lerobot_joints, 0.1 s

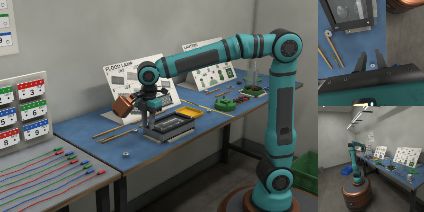R joints -47 -1 107 0 75 -45, 452 424 106, 0 0 -100, -100 -4 0, 26. Base. Camera -512 1446 730, 62 -70 -36, -75 -66 1
{"j1.pos": -47.3, "j2.pos": -1.0, "j3.pos": 106.5, "j4.pos": -0.2, "j5.pos": 74.6, "j6.pos": -45.0, "grip.pos": 24, "forward.pos": 0.0, "left.pos": 0.0, "turn_left.pos": 0.0}

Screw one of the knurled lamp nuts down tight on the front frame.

{"j1.pos": -51.4, "j2.pos": 4.9, "j3.pos": 100.5, "j4.pos": 0.0, "j5.pos": 74.2, "j6.pos": -43.0, "grip.pos": 24, "forward.pos": 0.0, "left.pos": 0.2, "turn_left.pos": 0.0}
